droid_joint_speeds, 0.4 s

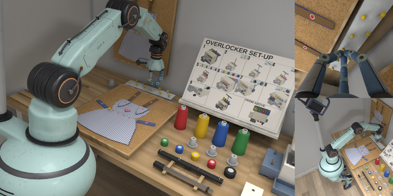R joints 1 49 66 0 57 0, 614 -15 45, 0 0 -100, 100 -3 0, 0, tips 0 -8 147, 7 3 148, -7 4 148. Torso joints 262. Base. Camera -525 -574 668, 78 40 -49, 50 -86 9

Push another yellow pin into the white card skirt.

[0.00, 0.01, 0.00, 0.00, -0.01, 0.00, 0.86, 0.000, -0.030, 0.001, 0.030, 0.019, 0.000, -0.029, 0.017, 0.003, 0.000, 0.000, 0.000, 0.000]
